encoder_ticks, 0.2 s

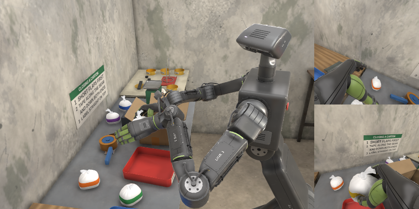R joints 64 9 -69 94 15 -77 107, 575 100 276, 31 53 -79, 93 -36 12, 53, tips 15 9 124, 21 76 125, 4 78 126, -12 78 122, -28 73 109. L joints 36 63 -26 135 23 -88 117, 499 303 366, 68 -31 -67, -52 -85 -13, 96, tips 15 12 123, 21 -106 124, 4 -106 125, -13 -107 122, -28 -104 102. Torso joints 473. Base. Camera -54 1077 959, 42 -79 -45, -89 -45 -5
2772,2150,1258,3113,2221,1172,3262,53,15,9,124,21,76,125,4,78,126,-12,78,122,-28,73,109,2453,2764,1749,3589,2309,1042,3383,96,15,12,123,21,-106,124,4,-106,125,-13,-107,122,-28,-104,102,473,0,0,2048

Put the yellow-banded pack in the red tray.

2731,2118,1238,3066,2154,1182,3301,38,15,26,122,21,69,124,5,72,125,-12,77,121,-27,73,109,2453,2764,1749,3589,2309,1042,3383,96,15,12,123,21,-106,124,4,-106,125,-13,-107,122,-28,-104,102,473,0,0,2048
